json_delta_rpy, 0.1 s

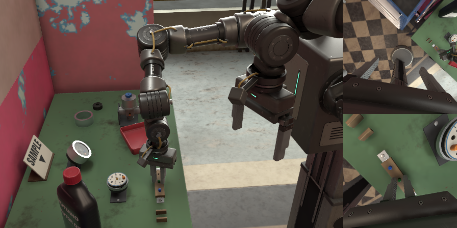R 481 -66 27, 1 0 -100, 88 -48 0, 19. L 331 280 418, 0 0 -100, 34 -94 0, 110. Base. Camera 618 833 862, -17 -82 -54, -98 21 -1

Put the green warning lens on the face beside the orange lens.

{"right": {"position": {"x": -0.9, "y": 0.0, "z": -0.7}}}
